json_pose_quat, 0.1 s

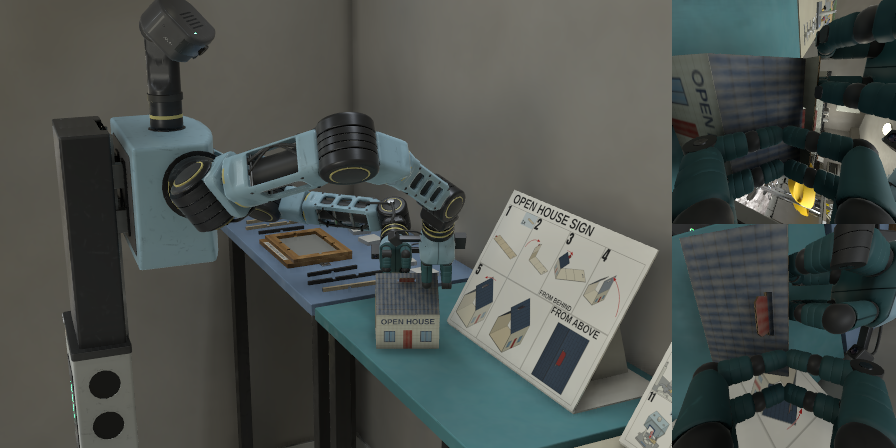R 525 -168 121, 18 46 -87, 32 81 49, 0, tips 19 -4 108, 19 8 109, -19 6 108, -19 -6 108. L 455 -145 103, -34 -86 -37, -14 -34 93, 0, tips 19 5 108, 19 -8 108, -19 -7 108, -19 7 108. Base. Camera -225 -1735 764, 32 90 -29, 94 -33 -1
{"right": {"position": [0.525, -0.168, 0.121], "rotation": [0.045, 0.179, 0.950, 0.251], "gripper": 0.000, "thumb": [0.019, -0.004, 0.108], "index": [0.019, 0.008, 0.109], "middle": [-0.019, 0.006, 0.108], "ring": [-0.019, -0.006, 0.108]}, "left": {"position": [0.455, -0.145, 0.103], "rotation": [0.552, 0.813, -0.156, -0.104], "gripper": 0.000, "thumb": [0.019, 0.005, 0.108], "index": [0.019, -0.008, 0.108], "middle": [-0.019, -0.007, 0.108], "ring": [-0.019, 0.007, 0.108]}, "base": [0.000, 0.000, 0.000]}

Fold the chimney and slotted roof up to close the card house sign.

{"right": {"position": [0.525, -0.167, 0.120], "rotation": [0.046, 0.179, 0.950, 0.250], "thumb": [0.019, -0.003, 0.106], "index": [0.019, 0.003, 0.105], "middle": [-0.019, 0.003, 0.105], "ring": [-0.019, -0.003, 0.105]}, "left": {"position": [0.457, -0.144, 0.104], "index": [0.019, -0.006, 0.108], "middle": [-0.019, -0.005, 0.107], "ring": [-0.019, 0.005, 0.108]}, "base": [0.000, 0.000, 0.001]}
